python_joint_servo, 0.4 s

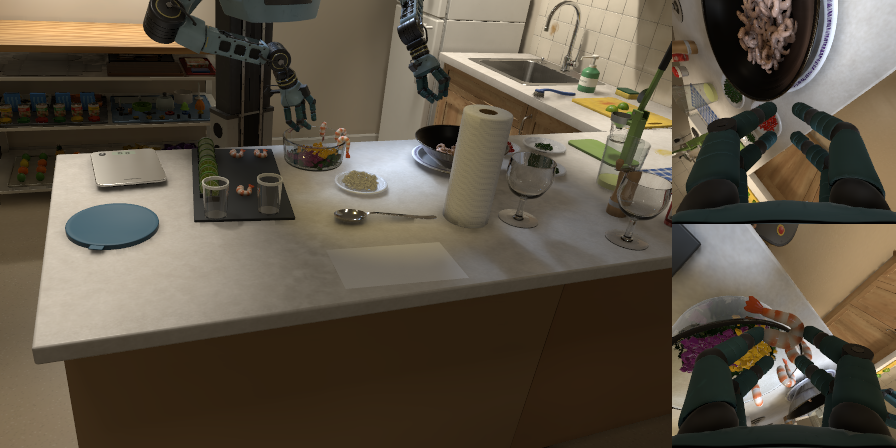R joints 40 62 -79 126 57 -49 -48, 338 -106 1005, 12 45 -88, -40 84 38, 36, tips 19 -26 131, 19 27 131, -19 20 130, -19 -20 130. L joints 70 70 -96 118 34 -59 77, 511 308 1073, 57 12 -81, -80 -13 -58, 15, tips 19 16 131, 19 -15 131, -19 -16 131, -19 15 131. Torso joints 913. Base. Camera 1549 -1264 1570, -59 65 -47, 71 70 9
right.servo_j([0.695, 1.083, -1.378, 2.201, 0.988, -0.862, -0.839])
right.gripper.move(0.036)
right.move_thumb(0.019, -0.026, 0.131)
right.move_index(0.019, 0.027, 0.131)
right.move_middle(-0.019, 0.020, 0.130)
right.move_ring(-0.019, -0.020, 0.130)
left.servo_j([1.215, 1.226, -1.669, 2.053, 0.602, -1.036, 1.338])
left.gripper.move(0.015)
left.move_thumb(0.019, 0.016, 0.131)
left.move_index(0.019, -0.015, 0.131)
left.move_middle(-0.019, -0.016, 0.131)
left.move_ring(-0.019, 0.015, 0.131)
torso.move(0.913)
base.move(0.000, 0.000, 0.000)

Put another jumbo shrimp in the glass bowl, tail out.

right.servo_j([0.690, 1.079, -1.381, 2.193, 0.981, -0.857, -0.840])
right.gripper.move(0.021)
right.move_thumb(0.019, -0.022, 0.130)
right.move_index(0.019, 0.019, 0.130)
right.move_ring(-0.019, -0.019, 0.130)
left.servo_j([1.215, 1.226, -1.669, 2.054, 0.601, -1.036, 1.338])
left.move_index(0.019, -0.016, 0.131)
left.move_ring(-0.019, 0.016, 0.131)
